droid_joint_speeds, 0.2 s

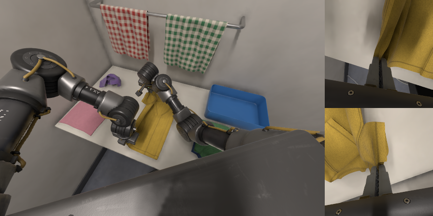R joints 34 -8 -20 88 -19 -105 76, 620 -76 131, 35 -5 -94, 57 80 18, 3. L joints 90 -1 -124 119 -72 -17 -6, 370 104 66, 11 16 -98, -57 -80 -20, 3. Torso joints 776. Base. Head -15 56. Camera 119 -18 679, 54 -14 -83, -26 -97 0

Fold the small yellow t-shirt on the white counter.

[-0.23, 0.04, 0.23, 0.35, -0.04, -0.06, -0.19, 0.95, 0.07, -0.24, -0.19, -0.02, 0.11, 0.01, 0.19, 0.96, 0.010, 0.000, 0.000, 0.00, 0.00, 0.00]
